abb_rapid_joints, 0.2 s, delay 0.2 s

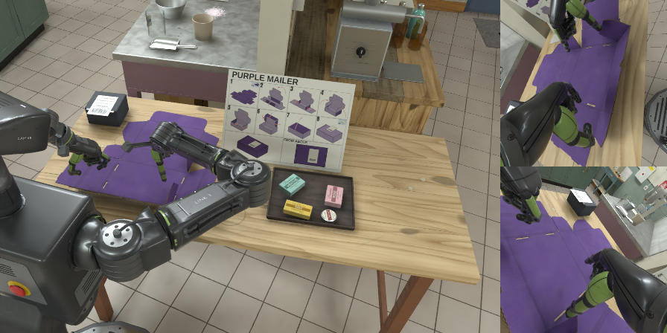R joints 91 40 -96 111 64 -56 44, 491 -72 97, 0 -1 -100, 82 58 -1, 70, tips 16 -13 123, 15 102 125, 6 44 74, -10 40 66, -22 39 59. L joints 68 50 -70 124 66 -76 31, 402 123 83, -13 10 -99, -75 65 16, 29, tips 16 -16 108, 16 -77 108, 6 -44 74, -10 -40 66, -21 -39 60. Torso joints 363. Base. Camera -376 -567 1051, 70 17 -70, 28 -96 5
T_ROB_R: MoveAbsJ [91.1,40.4,-96.4,110.5,63.9,-55.9,43.7], vmax, fine, tool0;
T_ROB_R: g_MoveTo 70.2;
T_ROB_R: Set_thumb [15.6,-12.6,122.9];
T_ROB_R: Set_index [15.4,101.5,125.0];
T_ROB_R: Set_middle [6.1,43.6,74.1];
T_ROB_R: Set_ring [-9.9,40.0,65.9];
T_ROB_R: Set_little [-21.5,39.3,59.2];
T_ROB_L: MoveAbsJ [68.0,49.9,-70.1,124.5,66.3,-75.8,30.9], vmax, fine, tool0;
T_ROB_L: g_MoveTo 29.2;
T_ROB_L: Set_thumb [16.2,-16.0,108.1];
T_ROB_L: Set_index [16.0,-76.9,107.7];
T_ROB_L: Set_middle [6.1,-43.5,74.3];
T_ROB_L: Set_ring [-9.8,-40.2,66.0];
T_ROB_L: Set_little [-21.3,-39.3,59.6];
Set_torso [363.2];
Set_base [0.0,0.0,0.0];

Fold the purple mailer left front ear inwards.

T_ROB_R: MoveAbsJ [85.6,39.5,-98.9,108.9,56.6,-52.4,46.3], vmax, fine, tool0;
T_ROB_R: g_MoveTo 70.1;
T_ROB_R: Set_thumb [15.6,-12.6,123.0];
T_ROB_R: Set_index [15.4,105.8,123.3];
T_ROB_R: Set_middle [6.1,43.7,74.0];
T_ROB_R: Set_ring [-9.9,40.2,65.7];
T_ROB_R: Set_little [-21.0,39.3,59.7];
T_ROB_L: MoveAbsJ [65.3,53.4,-71.5,132.0,60.8,-80.3,44.0], vmax, fine, tool0;
T_ROB_L: g_MoveTo 29.1;
T_ROB_L: Set_thumb [16.2,-16.2,106.6];
T_ROB_L: Set_index [16.0,-77.4,107.8];
T_ROB_L: Set_middle [6.1,-43.6,74.2];
T_ROB_L: Set_ring [-9.8,-40.3,65.9];
T_ROB_L: Set_little [-20.8,-39.2,59.0];
Set_torso [360.2];
Set_base [-0.1,0.1,0.0];
